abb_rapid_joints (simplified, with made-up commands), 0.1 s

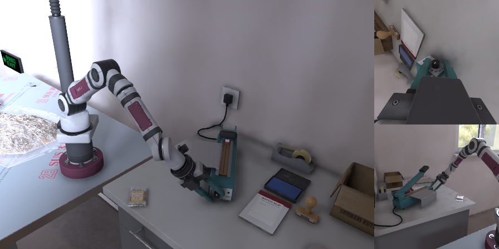R joints 48 49 78 44 48 -1, 488 -338 36, 66 9 -75, -75 20 -63, 35. Camera 323 -984 628, 9 88 -47, 100 -8 5
MoveAbsJ [47.6,49.0,78.5,44.0,47.6,-0.7], v10, fine, tool0;
g_MoveTo 34.7;

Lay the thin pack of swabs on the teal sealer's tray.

MoveAbsJ [48.4,49.8,76.4,41.9,50.5,-0.8], v100, fine, tool0;
